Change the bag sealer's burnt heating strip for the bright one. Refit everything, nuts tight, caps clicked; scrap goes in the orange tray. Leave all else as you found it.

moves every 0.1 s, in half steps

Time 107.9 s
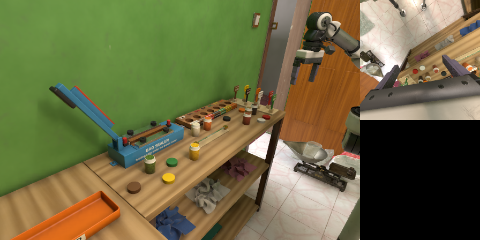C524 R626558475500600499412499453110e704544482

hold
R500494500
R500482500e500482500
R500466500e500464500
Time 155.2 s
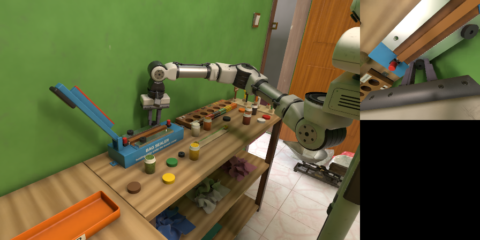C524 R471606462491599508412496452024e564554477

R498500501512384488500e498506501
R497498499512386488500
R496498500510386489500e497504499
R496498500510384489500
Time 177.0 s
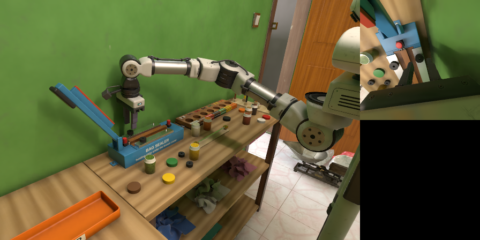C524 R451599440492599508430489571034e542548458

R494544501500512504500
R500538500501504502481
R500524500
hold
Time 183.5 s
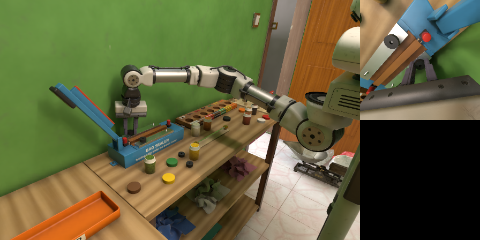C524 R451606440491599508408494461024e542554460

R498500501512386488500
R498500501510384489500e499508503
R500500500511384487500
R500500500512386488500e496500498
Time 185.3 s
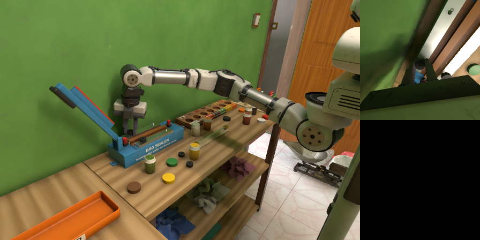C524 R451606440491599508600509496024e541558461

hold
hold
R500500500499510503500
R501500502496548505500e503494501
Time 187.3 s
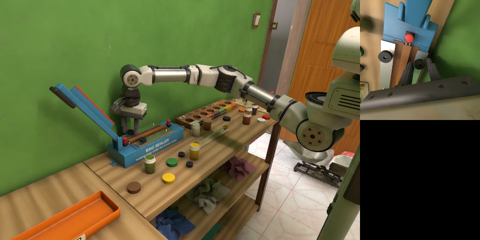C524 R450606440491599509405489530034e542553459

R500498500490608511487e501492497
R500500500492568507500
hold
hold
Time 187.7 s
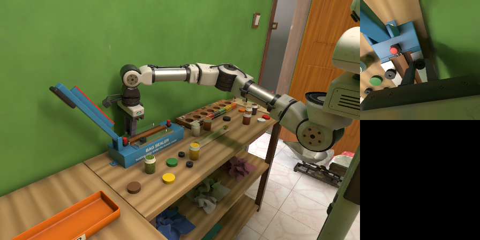C524 R451606440491599508433488573025e542552459

R500500500502492499500
R500500500504452495500
R500500500509408492496e502504503
R500500500510390489500
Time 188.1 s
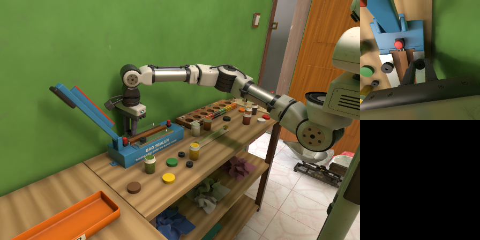C524 R451606440491599508412488545025e542552460

R500500500512386488500e498506501
R498500501512386488500
R498500501510386489500e501504502
R498500501509384488500
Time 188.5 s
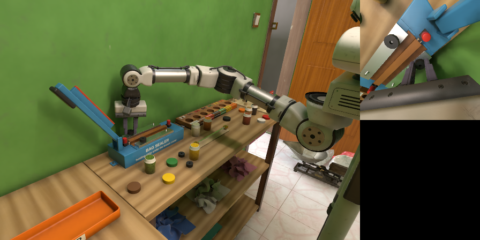C524 R451606440491599509408495462024e542554460

R498500501510384489500e498502501
R498500501510386489500
R498500501512386488500
R498500501512384488500e497506499
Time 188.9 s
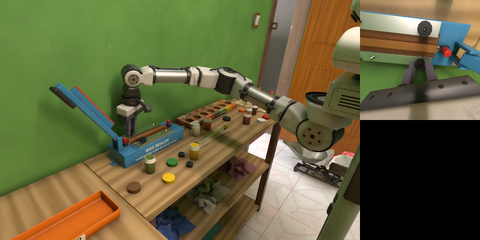C524 R451606440490599508470504405024e542556461

R497500499512384488500
R500500500512386488500e499500498
R499500498512386488500
R499500498513386490500e497502499
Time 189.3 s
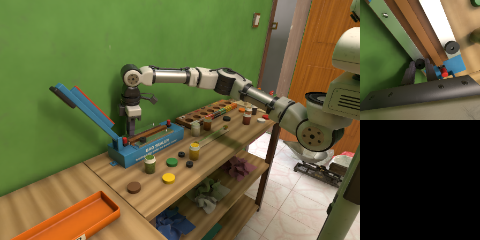C524 R451605440491599507553511416025e542557461

R499500498513384490500
R500500500510384489500e500502500
R500500500510394489500
R500500500506434494500
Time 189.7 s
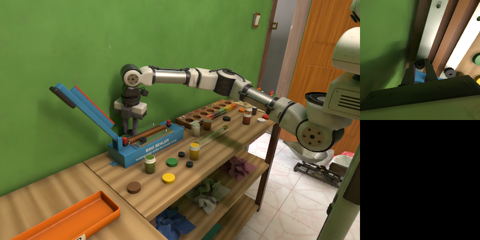C524 R451605440491599508598510485024e542557461

R499502498503476498500
hold
hold
R500500500498500501510
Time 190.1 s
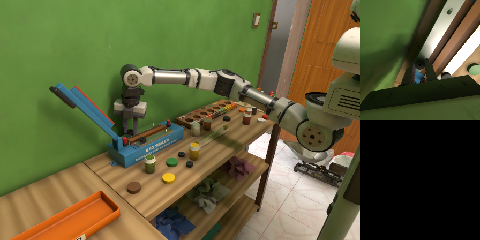C524 R451605440491599508599509496024e542558460

hold
hold
hold
hold
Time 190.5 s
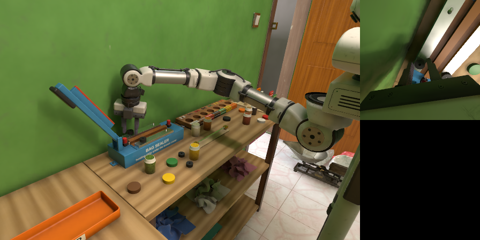C524 R451605440491599508599509496034e542558461

R498500501
R498500501499526503500
R500500500494572506500e502494499
R500500500490602511500
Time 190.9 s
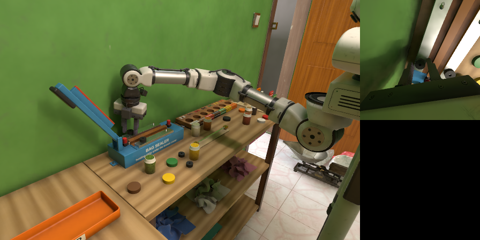C524 R450605440491599508595511471034e542557460

R500500500490612511500e502492499
R500502500490614511500
R500500500491616512500e502492499
R500500500489616513500
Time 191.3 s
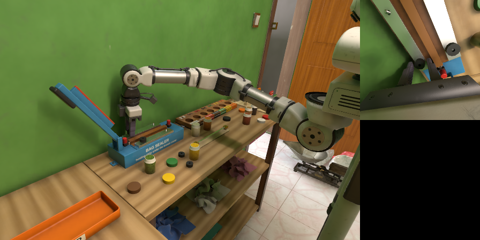C524 R450606440491599508539511409034e542556460

R500498500488614512500e503496501
R501500502490614511500
R500500500490616511500e501492497
R500500500488616512500
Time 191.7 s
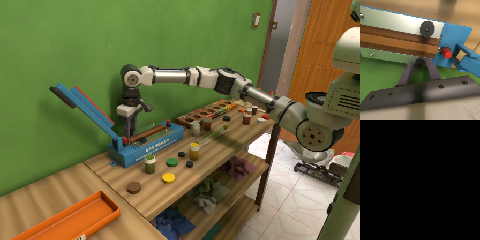C524 R450606440491599508455503411034e542555460

R500500500489614513500e503492501
R500500500491614512500
R500500500490614511500e500490496
R500500500488614512500
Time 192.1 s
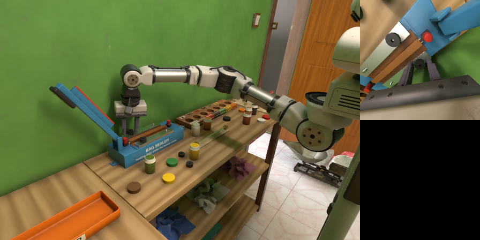C524 R450606440491599509403493476034e542553460

R500500500488616512500e501492497
R500500500490616511500
R500500500490614511500e501490497
R500500500492588510487
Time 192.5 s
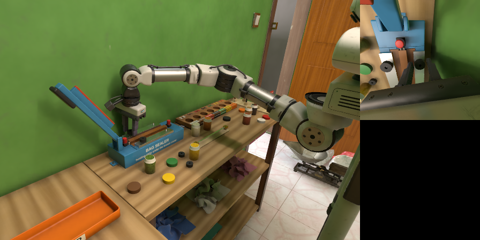C524 R450606440492599508420488559034e542552459

R500500500496542505500
hold
R500500500
R500500500500500500500
hold
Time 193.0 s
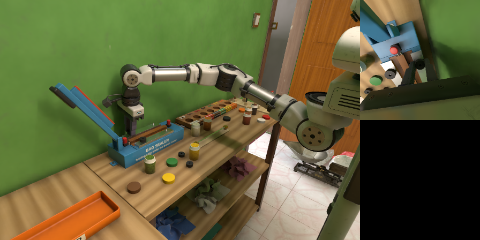C524 R451606440491599508433488573025e542552459

R500500500503474498496
R500500500508428493500e500502500
R500500500510396489500
R500500500512388488500e498506501
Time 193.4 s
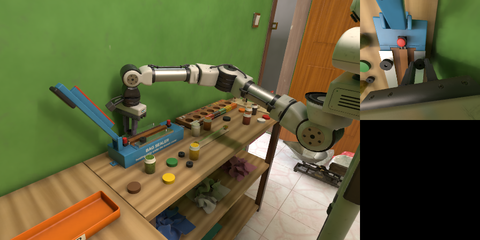C524 R451605440491599508407489535025e542553459

R500500500510386489500
R498500501510384489500e502506503
R498500501510384489500
R498500501512386488500e497504499
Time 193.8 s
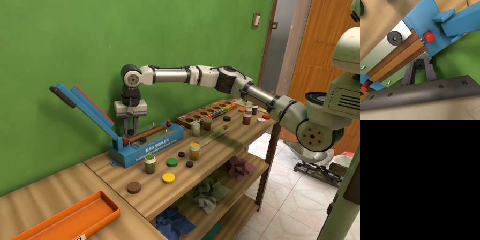C524 R451605440491599508413496451024e542554460

R498500501512386488500
R500500500511386487500e496502498
R500500500511386487500
R500500500512384488500
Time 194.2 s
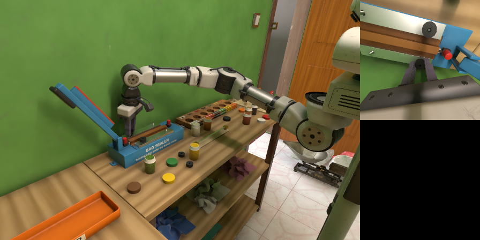C524 R451605440491599508480506402024e542555461

R500500500512384488500e497504499
R499500498512386488500
R499500498512386488500e499504498
R499500498512384488500
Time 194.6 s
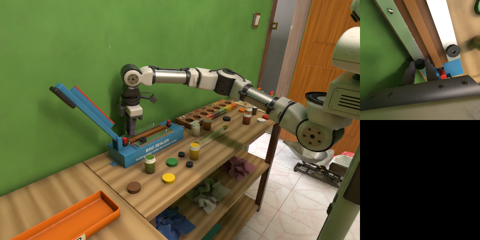C524 R451605440491599507562511422025e542557461

R499500498512384488500e499500498
R499500498510386489500
R499500498508410493500
R499500498503456498500
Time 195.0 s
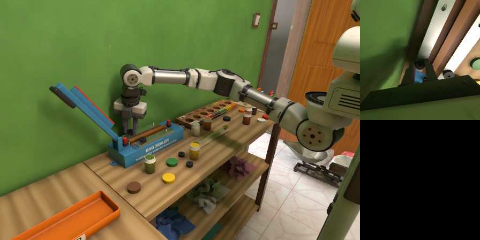C524 R451605440491599508599509491024e542558461

hold
hold
R500500500500500500510
hold
hold
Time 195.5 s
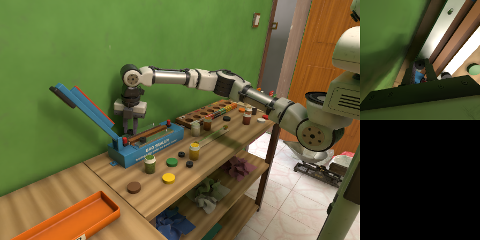C524 R451605440491599508600509496025e542558461

hold
hold
hold
R500500500500508500500
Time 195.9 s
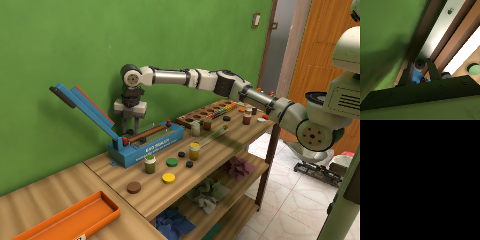C524 R451605440491599508599509495034e542558461

R500500500496548505500e502492499
R500500500492592510500
R500498500490610511500e502492499
R500500500490614511500
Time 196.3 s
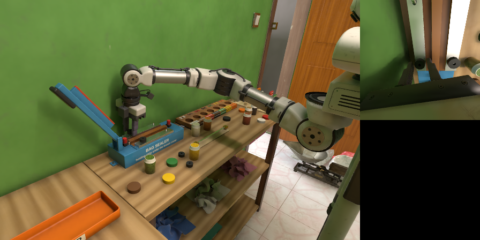C524 R451605440491599508574512434034e542557461

R498500501491616512500e502494499
R500502500491614512500
R500500500488614512500e502492499
R500500500488614512500
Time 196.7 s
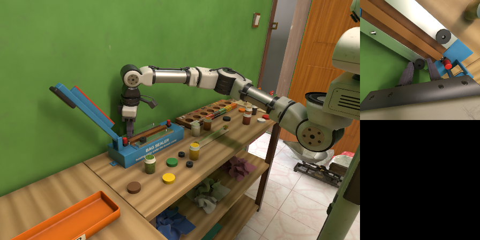C524 R450605440490599508497508400034e542556460

R501498502490616511500e501492497
R500500500490616511500
R500500500491614512500e502492499
R500500500489614513500
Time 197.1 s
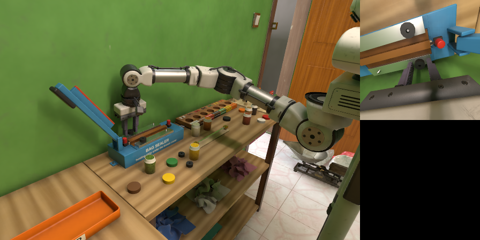C524 R450605440491599509422498438034e542554460

R500498500489614513500e502490499
R500502500488614512500
R500500500490616511500e500492496
R500500500490616511500
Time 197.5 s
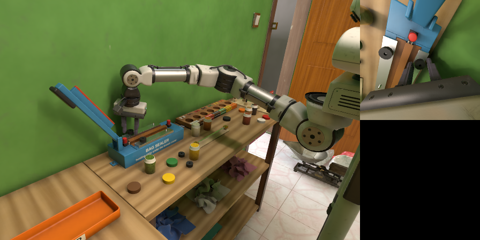C524 R450605440491599509403490520034e542553460

R500498500491614512500e501490497
R500500500490606511487
R500500500492566507500
R500502500498524504500
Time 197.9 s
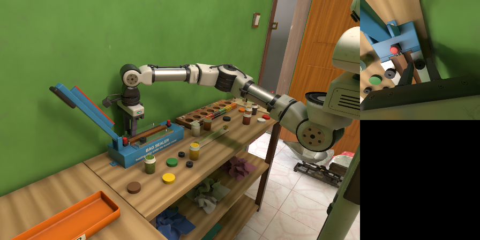C524 R450605440491599508433488573034e542552459

hold
hold
hold
R500500500502492499500
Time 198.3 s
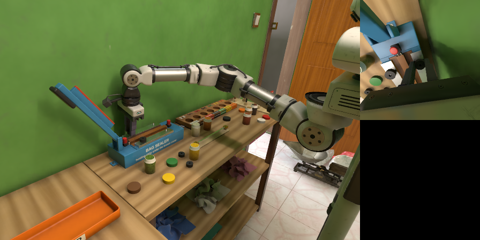C524 R451605440491599508433488573025e542552459

R500500500504452495496e499498498
R500500500508408490500
R500498500512390488500e497504499
R500498500512388488500
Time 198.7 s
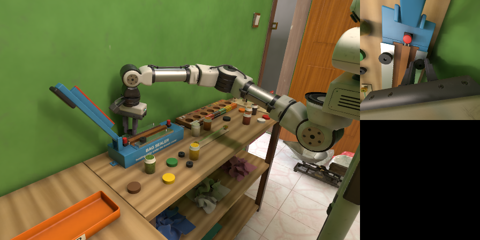C524 R451605440491599509402490515025e542553459

R500500500510386489500e499504503
R498500501510386489500
R498500501510386489500
R500500500509386488500e497502499
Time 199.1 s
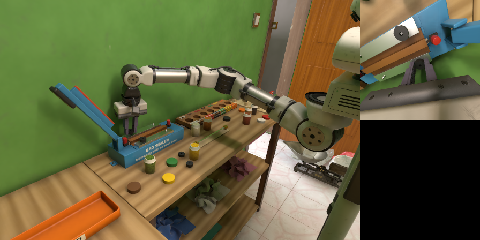C524 R451605440490599508424498435024e542555460

R500500500511386487500
R500500500512386488500
R500500500512384488500e498508501
R500500500512384488500
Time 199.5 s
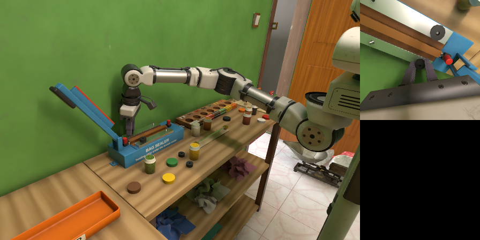C524 R451605440490599507501507400025e542556461

R500500500512386488500e496500498
R500500500512386488500
R499496498513384490500e496500498
R499494498512384488500
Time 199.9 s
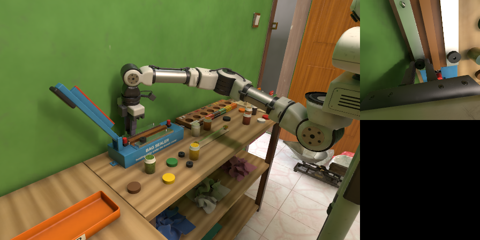C524 R450605440491599508577512437024e542557461

R500492500512384488500e498498497
R500494500510392489500e499498498
R500496500506432494500
R500500500502474496500
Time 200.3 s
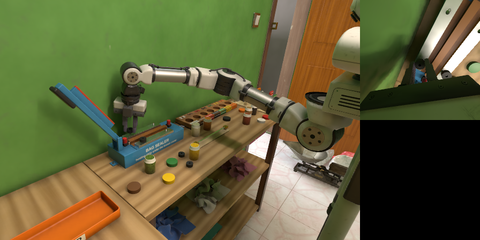C524 R450604440491599508599509495024e542557460

hold
hold
R509480495499516503500
R521464485495532503500
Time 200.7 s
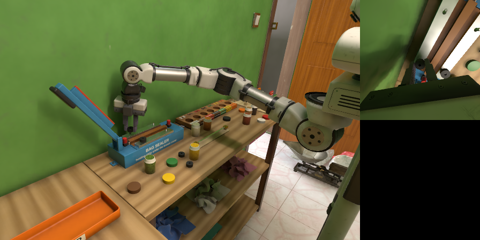C524 R452601439491599508599510488024e542556460

R548472464492550502500e527476519
R576490448492566502500e539478530
R589498438491572501500e539482530
R591500434490572499500e540484527
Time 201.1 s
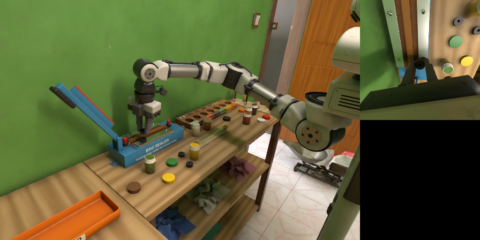C524 R468598428493600505582509443024e549551466

R591502434490572499500e537482522
R592502436492572498500e534480517
R591500434492572498500e532478514
R589502435492572498500e528474509
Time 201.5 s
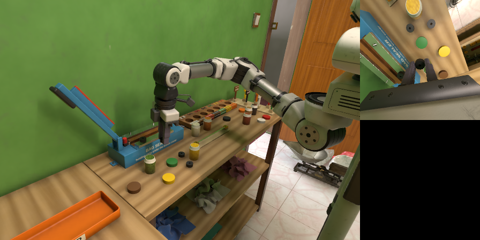C524 R488598414496600503541504409024e557547470

R588510436493576497500e519496512
R581522440493580497500e509512511
R552558462495578499500e503516510
R523590484497574499500e497518507
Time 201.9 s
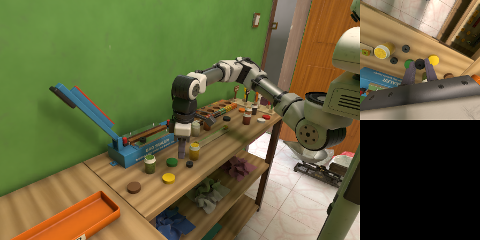C524 R501607404499600501484500401024e560547472

R507592496497564499500e493522504
R502576499498550501500
R500550500501530502500
R500530500
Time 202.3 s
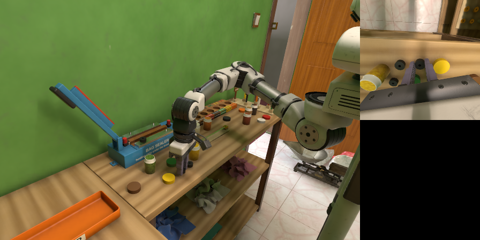C524 R502622403500600501454500411024e558551472

R500514500500502500500
hold
hold
R500504500500500500510
hold
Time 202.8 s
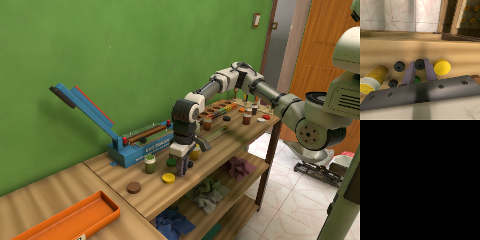C524 R502623403499600500453500412024e558552473

hold
hold
R498488501
R498468501
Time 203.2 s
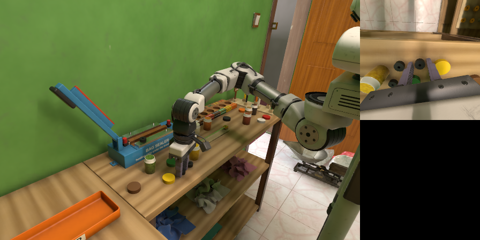C524 R502621403499600500454500411034e558552473

R500444500500512500500e511468496
R502424499500534500500e510474497
R500406500500550500500e507478496
R500398500500558500500e504480495
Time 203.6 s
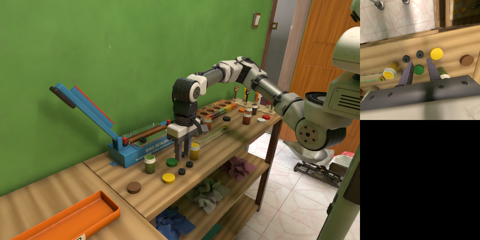C524 R502604403500600500431500427034e560547472

R493400504500560500500e502478492
R481410511500562500500
R458434527500564500500
R431470544500564500500
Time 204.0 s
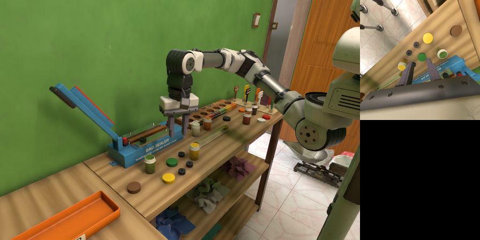C524 R495587408500600500406500467034e560540469

R412494555501562502500e467520487
R408502560501560502500e461526486
R408502560501560502500e463510478
R408500560501560502500e464500470
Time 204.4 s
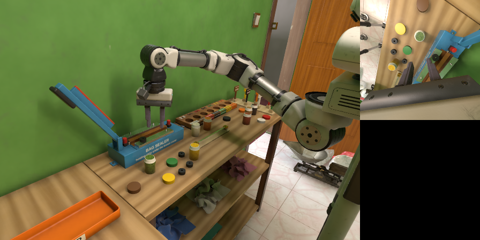C524 R475586420501600500401501513034e553543465

R421520552501560502500e466508474
R446554535501562502500e477520488
R470572520502558503500
R487572510502544503500
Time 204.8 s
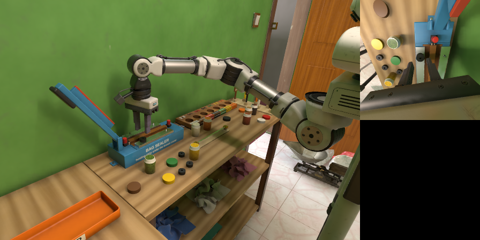C524 R465598427501600500416500554034e547546462

R498560501501528502500
R500544500
R500528500500502500481
hold
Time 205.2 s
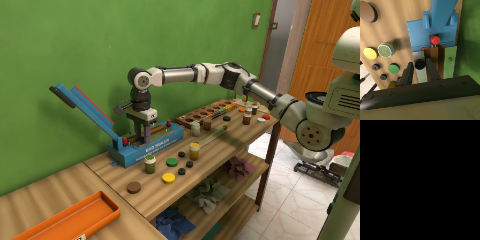C524 R465606427501600500421500561034e547551463

hold
hold
hold
hold
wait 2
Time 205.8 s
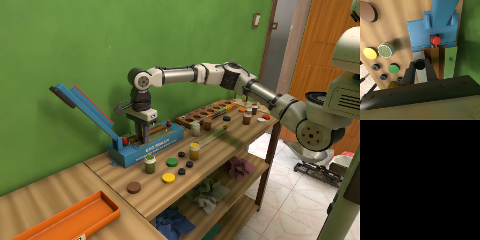C524 R465606427501600500421500561025e547551463

R500500500500452500500e501502502
R500500500499404498500
R500500500499384498500e498516504
R500500500501384497500
